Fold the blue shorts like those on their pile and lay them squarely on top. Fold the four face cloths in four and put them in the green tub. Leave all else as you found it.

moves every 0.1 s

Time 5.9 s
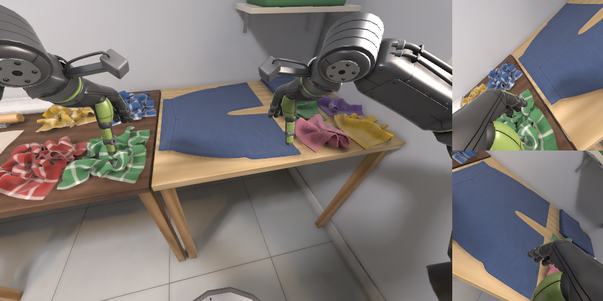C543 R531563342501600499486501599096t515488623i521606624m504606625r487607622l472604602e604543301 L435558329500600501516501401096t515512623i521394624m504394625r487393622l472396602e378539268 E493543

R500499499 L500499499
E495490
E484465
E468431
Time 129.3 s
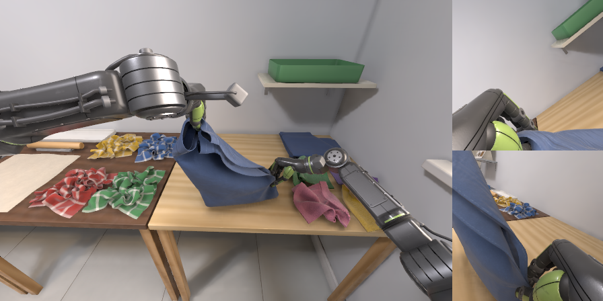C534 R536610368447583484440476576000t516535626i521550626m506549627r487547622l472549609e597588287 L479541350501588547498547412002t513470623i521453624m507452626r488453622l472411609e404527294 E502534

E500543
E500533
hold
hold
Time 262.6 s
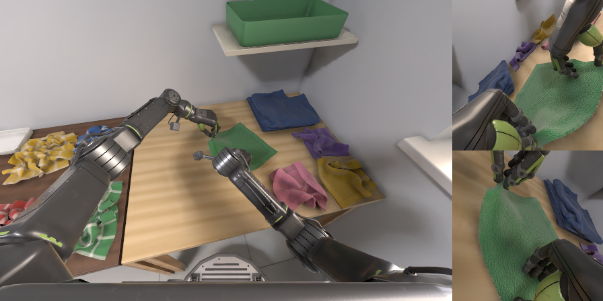C552 R506646341510599497529500596036t515521624i521572625m504573625r488573622l472575609e550619270 L480634377517598507402518492001t512464625i518447626m503448626r487453622l473451609e427579305 E500552

R501502499
hold
R500500499
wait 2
R501500499
R501501499
hold
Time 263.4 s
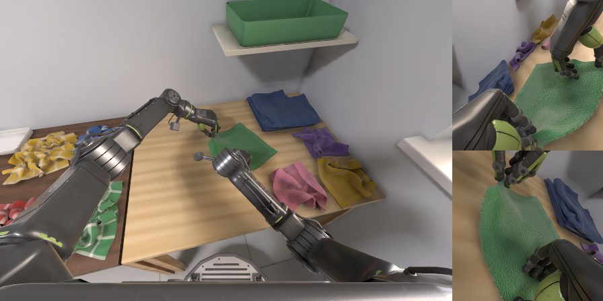C552 R506646341510599497529500596036t515521624i521572625m504573625r488573622l472575609e550620270 L480634377517598507402518492001t512464625i518447626m503448626r487453622l473451609e427579305 E500552

R501502499i500500501
hold
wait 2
R500502499503500499500t500504501i500493500m500495500r500495500l500494500
R500502498505499498500t500504500
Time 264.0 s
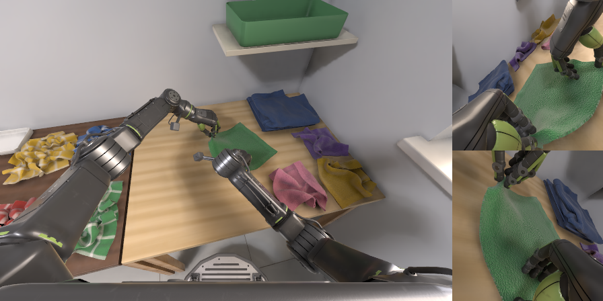C551 R506646342510599499529498596035t514521624i521571626m504572625r488572622l472574609e550620270 L480634377517598507402518492001t512464625i518447626m503448626r487453622l473451609e428579305 E500552

R501502498t501505500i500493500m500495500r500495500
Rt501507500i500492500m500495500r500495500l500495500
R502503500501500500500i500493500m500495500r500495500l500495500
Ri500492499m500495500r500495500l500495500
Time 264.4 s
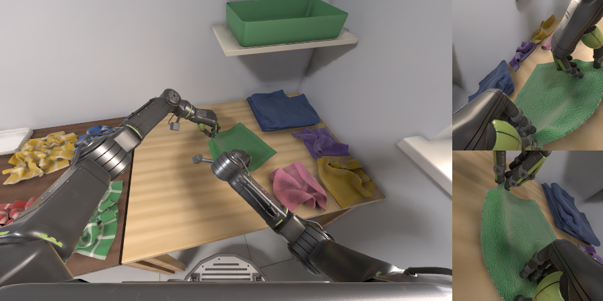C551 R506646342511599502528495596023t514525625i521561626m504565625r488565622l472566609e551620269 L480634377517598507402518492001t512464625i518447626m503448626r487453622l473451609e428579305 E500552

Rt501507500i500492499m500495500r500495500l500495500
Rt501507500i500493500m500495500r500495500l500495500
Rt501508500i500494500m500495500r500495500l500495500
Rt502508499i500493499m500494500r500495500l500495500
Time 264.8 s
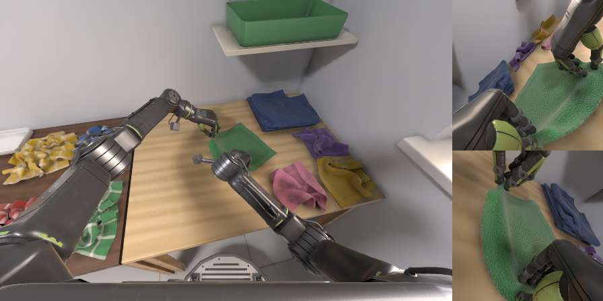C551 R506646342511599502528495596011t513531625i521554626m504559626r488559622l472560609e551620269 L480634377517598507402518492001t512464625i518447626m503448626r487453622l473451609e428579305 E500552

Rt502508499i500492498m500494500r500495500l500495500
Rt501508499m500494499r500495500l501495500
Rt501506500m500494500r500494500l501495500
Rt501501500i500497499m500494500r500494500l500495500
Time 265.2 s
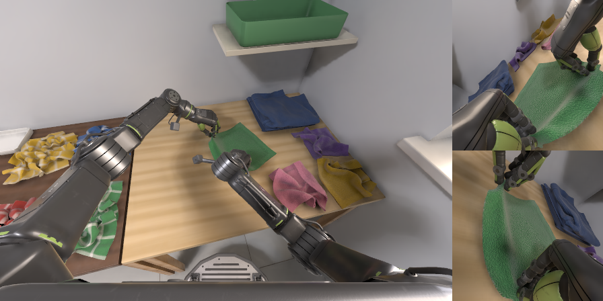C551 R506646342511599502528495596000t514536625i521549625m504553626r487553622l473554609e551620269 L480634377517598507402518492001t512464625i518447626m503448626r487453622l473451609e428579305 E500552

Rm500494499r500494500l500495500
Rt501510498i500496499m500497498l500496500
Rt502521493i499491496m501495496
Rt504532487i498486493m501492495
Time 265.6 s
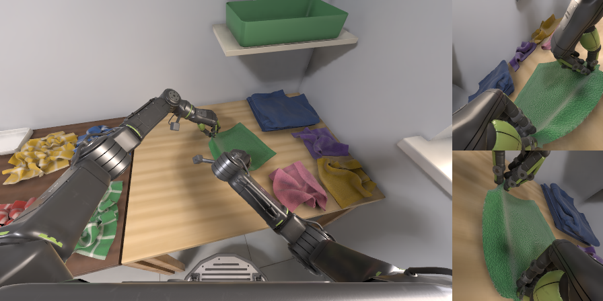C551 R506646342511599502528495596000t514538625i521546624m504552626r487547622l472549609e551620269 L480634377517598507402518492001t512464625i518447626m503448626r487453622l473451609e428579305 E500552

Rt504532485i497486493m501490495
R501502499
hold
Ri497486493m501492496
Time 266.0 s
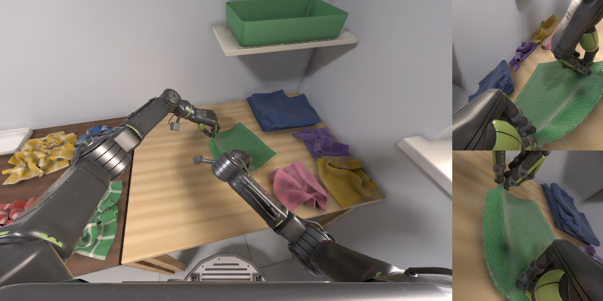C552 R506647342511599502528495596000t512547622i522545624m504549625r487547622l472549609e551620269 L480634377517598507402518492001t512464625i518447626m503448626r487453622l473451609e428579305 E500552

hold
R500499498 L500498498
R501494499 L500497498
R501486500501500500500 L499496498500499501500
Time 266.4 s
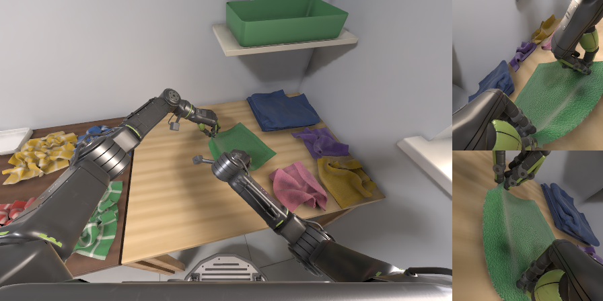C552 R506646341511599502528495596000t512547622i521545624m504550626r487547622l472549609e551620269 L480633377517598507402518492001t512464625i518447626m503448626r487453622l473451609e427579305 E500552

R500477500502500501500 L498494497501498503500
R500472499502499501500e501495510 L498492495501498503500
R500472499502499500500 L497490494500498503500
R501473500503499500500t504506498i499499499m501497498r500504500l500503500 L497490493500498503500
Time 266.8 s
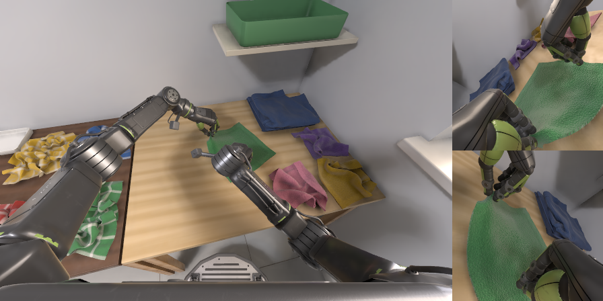C552 R506635342511599505527492596000t512547622i521545624m504550626r487547622l472549609e551619272 L479630376513599508402514489001t512464625i518447626m503448626r487453622l473451609e422579304 E500552

R500474500503499501500l500504500 L497489493500497502500
R501476498502498501500 L496488491500496502500
R501477497501494501500t504511495i500495498m500495497 L495487489500494501500
R502478496501491500500t503505497i500497499m500496498 L494485487500491500500
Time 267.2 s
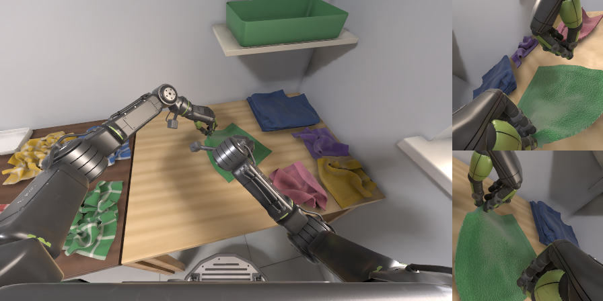C552 R506625341509599509522489597000t512547622i521548624m504552626r487551622l472553609e551617275 L477626372509599509402511482001t512464625i518447626m503448626r487453622l473451609e414578301 E500552

R503479494501489500500t502497500i501502501m499499499 L493483485499489499500
R504480493501489501500m500499500 L493481482499489498500
R504481492501490501500t501497500 L493480479499490498500
R504482491501489501500 L493479478499490499500
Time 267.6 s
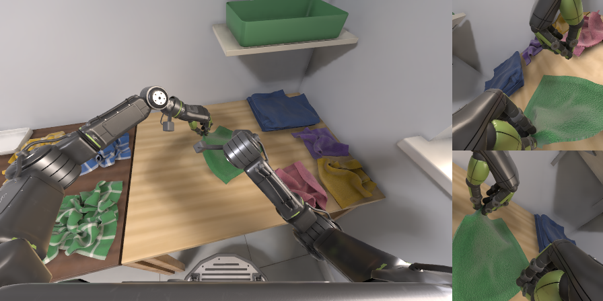C552 R507616339506599512507488599000t512545622i522548625m503551626r487551622l472553609e555616276 L473618365510599510407513467001t511464625i518447626m503447626r487453622l473451609e402576295 E500552

R504482491501489501500i501502501 L493479478499490499500
R505483492501490501500e514495506 L493480477499489499500e476488486
R504484492501490501500e519492510 L494481478499489499500
R504484493501489501500e521490512 L495482479499490499500
